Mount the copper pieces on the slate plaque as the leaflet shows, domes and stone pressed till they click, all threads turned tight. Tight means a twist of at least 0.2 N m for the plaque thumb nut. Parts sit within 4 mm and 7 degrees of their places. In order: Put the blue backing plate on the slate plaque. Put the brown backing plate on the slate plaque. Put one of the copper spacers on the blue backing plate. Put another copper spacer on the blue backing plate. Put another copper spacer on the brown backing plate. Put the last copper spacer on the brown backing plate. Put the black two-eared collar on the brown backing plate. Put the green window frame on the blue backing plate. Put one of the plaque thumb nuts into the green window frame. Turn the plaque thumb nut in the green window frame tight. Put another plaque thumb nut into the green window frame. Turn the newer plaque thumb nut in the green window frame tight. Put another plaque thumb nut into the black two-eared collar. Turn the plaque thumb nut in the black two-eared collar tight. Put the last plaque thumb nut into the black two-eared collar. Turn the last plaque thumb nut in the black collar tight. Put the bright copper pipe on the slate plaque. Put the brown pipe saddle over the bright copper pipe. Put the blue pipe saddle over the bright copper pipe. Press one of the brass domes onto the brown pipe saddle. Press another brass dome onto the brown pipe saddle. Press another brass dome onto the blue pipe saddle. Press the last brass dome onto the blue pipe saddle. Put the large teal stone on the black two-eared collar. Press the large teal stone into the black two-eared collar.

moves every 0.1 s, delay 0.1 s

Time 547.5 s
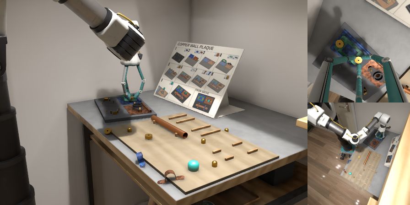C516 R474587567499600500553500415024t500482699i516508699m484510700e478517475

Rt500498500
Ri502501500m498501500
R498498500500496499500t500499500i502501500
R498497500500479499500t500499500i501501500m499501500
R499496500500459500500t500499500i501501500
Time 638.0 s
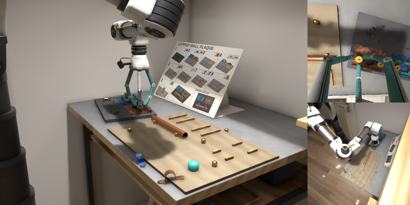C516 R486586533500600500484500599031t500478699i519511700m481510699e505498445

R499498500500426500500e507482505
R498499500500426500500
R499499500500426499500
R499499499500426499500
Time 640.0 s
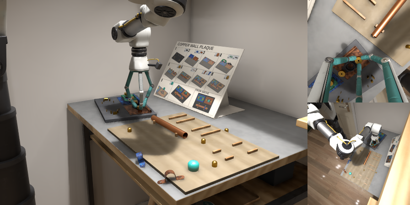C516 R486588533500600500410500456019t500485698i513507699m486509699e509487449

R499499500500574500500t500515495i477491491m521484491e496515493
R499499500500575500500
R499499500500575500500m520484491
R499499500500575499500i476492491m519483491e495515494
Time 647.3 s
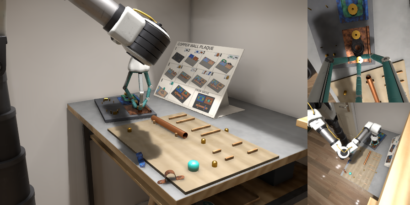C516 R486588533500600500595500470019t500485698i518505699m489507698e496515442

R499497501t500499500i501501500m499500500
R499494501t500499500i501502500m498500500
R499489500t500499500m499500500
R499487500
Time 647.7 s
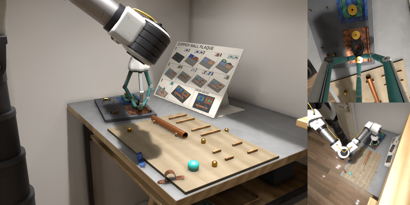C516 R486587533500600500595500469023t500482698i519506699m486508699e496515442

Rt500499500m498501500
R499495499t500498500i500502500m496502500
Rt500497501i500503500m496502501
hold
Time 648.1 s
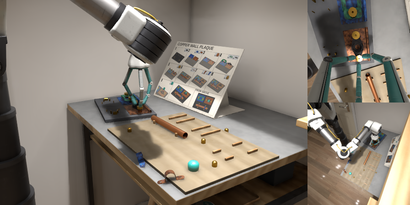C516 R486585533500600500595500469028t500480698i519509699m483510699e496514442

Rt500498501i500502500
hold
R501495496m499500500
R505490490500498500500t500498500i501501500m498501500
R514488478500491500500t500492500i506504500m493504500
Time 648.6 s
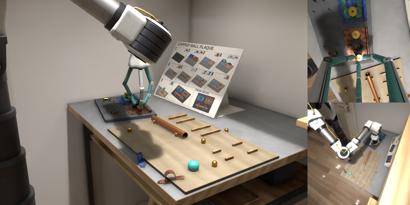C516 R487583531500600500595500469031t500478699i520511699m481511700e497513440

R523489465500482500500
R532493453500470500500e519475452
R537496446500461500500e519469445
R539498443500456500500
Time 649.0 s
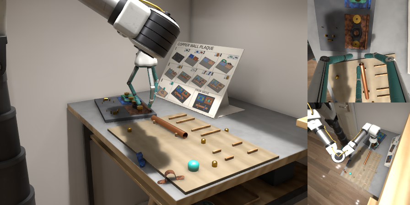C516 R497581518500600500600500499046t500471699i525514699m475514700e503506426

R539499442500455500500
R536502446500460500500
R532505451499468500500
R523508465499479500500
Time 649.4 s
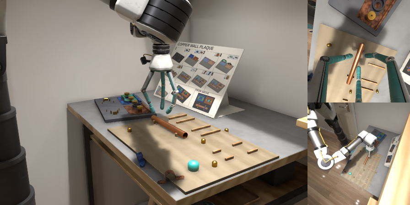C516 R510582499500600500589500545046t500471699i525514699m475514700e506497408

R514511478
R506510490
hold
hold
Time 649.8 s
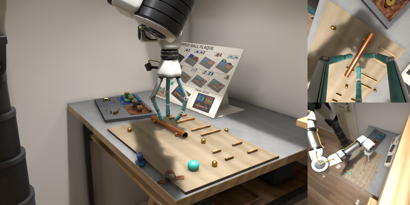C516 R514585493500600500585500553046t500471699i525514699m475514700e505495404

hold
hold
R499504501
R499510501
R499515501
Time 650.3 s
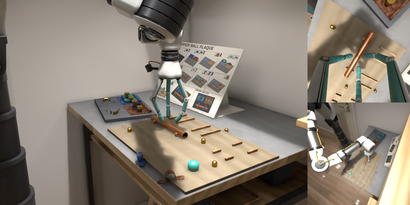C516 R514586494500600500585500553046t500471699i525514699m475514700e505495404

R499515500
R499512500
R499509500t500502500i498499500m503499500
R499505501t500508500i493496500m508496500
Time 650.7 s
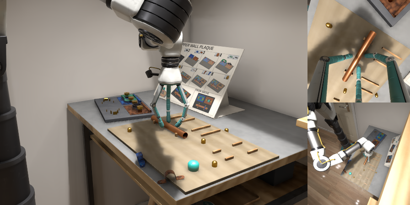C516 R515592494500600500585500553045t500471699i525514699m475514700e504498405

R499503500t500512500i490494500m511494500
Rt500512500i490494500m510494500
Rt500501499i498499499m502498499
R499499500t500506497i494496497m506495497
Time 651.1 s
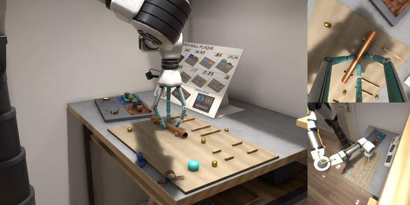C516 R515593494500600500585500553027t500479700i516510700m484510700e504498406

Rt500511495i489491494m511491494
Rt500513496i488491495m513490495
Rt500515496i490490496m511490495
Ri494490498m506490497
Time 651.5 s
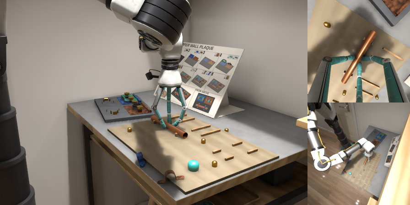C516 R515593494500600500585500553019t500479699i510509697m491509697e504498406

Rt500514496i496490498m504489497
R498493500i497489498m503489498
R498483500
R492473507m503488497e505490500
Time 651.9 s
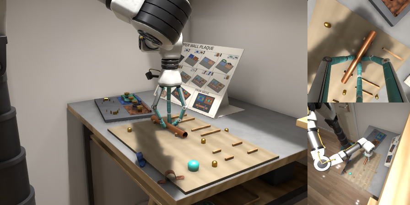C516 R515591494500600500585500553019t500479699i511508697m490508697e505498405

R481467518501502500500i490492496m510492496e506493509
R467470531500504500500
R456477543500505500500
R449486549499505500500i495491497m506490496
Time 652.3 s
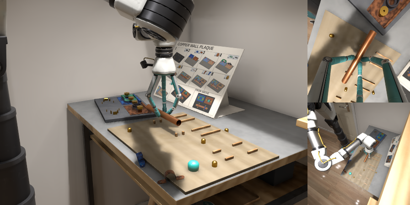C516 R506582502500600500587500550016t500479699i507509697m494509697e506498412

R446492552500506500500
R445496552500506500500m503490497
R445498552500506500500e488521555
R445498553500506500500i496490497m502489497e485519558
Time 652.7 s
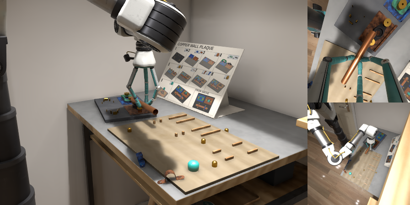C516 R490580518500600500590500544016t500479699i507509697m494509696e504505425

R445498553500506500500e482517559
R445499553500506500500i494492496m506492496e478516559
R445500552501507500500e475515558
R447502550501506500500
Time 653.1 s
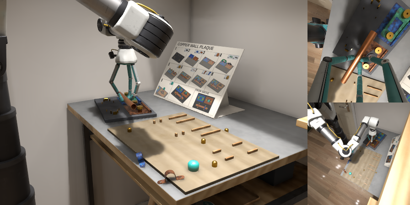C516 R469581538500600499593500537015t500479699i506509696m494509696e495512451

R452505545501505499500
R463509535
R475513522
R487513511
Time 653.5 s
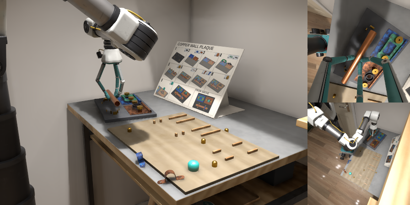C516 R456584551501600500594500533015t500479699i506509696m495509696e486516465

hold
hold
hold
hold
hold
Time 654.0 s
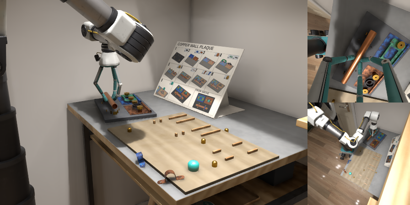C516 R455586552500600500594499533015t500479699i506509696m494509696e485517466

R499500500500501500500
R499501501
R499503501
R498504501
R498505500
